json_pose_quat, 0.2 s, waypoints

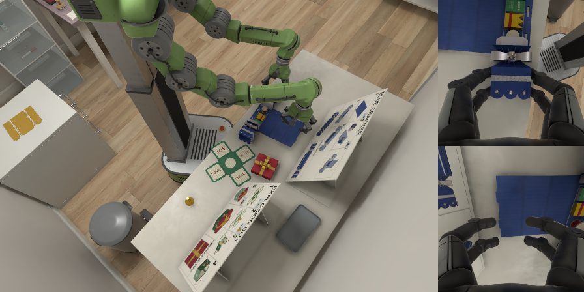R 560 -148 56, -2 1 -100, -91 41 2, 43, tips 18 -30 130, 18 30 131, -18 29 131, -18 -28 130. L 453 25 34, -15 -42 -90, -93 37 -2, 52, tips 18 34 146, 18 -34 146, -18 -34 146, -18 34 145. Base. Camera 424 -816 1183, -15 42 -90, 98 15 -9
{"right": {"position": [0.560, -0.148, 0.056], "rotation": [0.007, 0.544, -0.839, -0.010], "gripper": 0.043, "thumb": [0.018, -0.030, 0.130], "index": [0.018, 0.030, 0.131], "middle": [-0.018, 0.029, 0.131], "ring": [-0.018, -0.028, 0.130]}, "left": {"position": [0.453, 0.025, 0.034], "rotation": [0.183, 0.546, -0.806, 0.135], "gripper": 0.052, "thumb": [0.018, 0.034, 0.146], "index": [0.018, -0.034, 0.146], "middle": [-0.018, -0.034, 0.146], "ring": [-0.018, 0.034, 0.145]}, "base": [0.000, 0.000, 0.000]}

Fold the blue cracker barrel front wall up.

{"right": {"position": [0.571, -0.153, 0.029], "rotation": [0.007, 0.544, -0.839, -0.012], "gripper": 0.044, "thumb": [0.018, -0.029, 0.130], "middle": [-0.018, 0.030, 0.131], "ring": [-0.018, -0.030, 0.130]}, "left": {"position": [0.452, 0.025, 0.031], "rotation": [0.183, 0.547, -0.806, 0.135], "gripper": 0.037, "thumb": [0.018, 0.026, 0.144], "index": [0.019, -0.023, 0.144], "middle": [-0.017, -0.020, 0.143], "ring": [-0.017, 0.022, 0.144]}, "base": [0.000, 0.000, 0.001]}
